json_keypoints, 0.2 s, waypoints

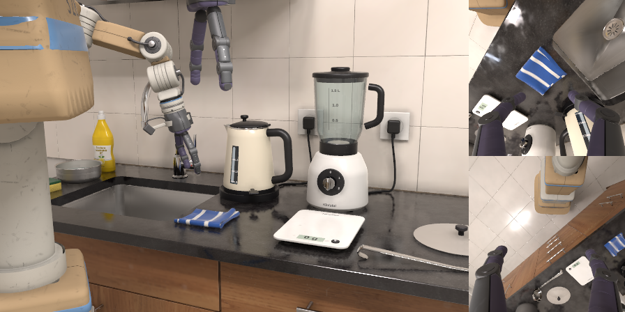R 283 -70 1247, 0 0 -100, 0 100 0, 126, tips 0 -74 146, 0 74 147. L 386 438 1001, 25 -5 -97, -4 100 -6, 70, tips 0 44 146, 0 -43 147. Camera 69 -765 1280, 33 92 -20, 94 -34 -2
{"right": {"points": [282.9, -70.3, 1366.9, 282.6, -143.5, 1247.0, 282.6, 2.6, 1246.8], "thumb": [0.0, -74.4, 146.1], "index": [0.0, 73.6, 146.7]}, "left": {"points": [355.3, 443.4, 1116.7, 384.2, 482.5, 998.1, 387.5, 392.5, 1003.5], "thumb": [0.0, 43.7, 146.0], "index": [0.0, -43.1, 146.5]}}

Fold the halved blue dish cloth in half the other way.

{"done": true}
